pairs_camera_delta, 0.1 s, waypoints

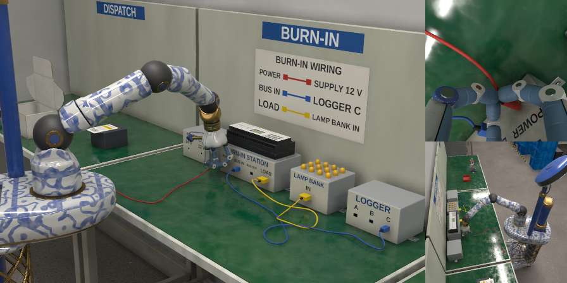R 21 91 2138, 13 91 39, 71 -36 60, 0, tips 0 -5 133, 9 6 133, -8 1 132. Base. Camera 1572, 0 -95 -30

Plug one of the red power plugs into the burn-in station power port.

position x=+7 y=-1 z=+5 rotation rx=+0.0 ry=-0.2 rz=-0.1 grip=+1 thumb thumb_x=+0 thumb_y=+5 thumb_z=-3 index index_x=-6 index_y=-3 index_z=-4 middle middle_x=+4 middle_y=+1 middle_z=-2 | base forward=+0 left=+0 turn_left=+0.0
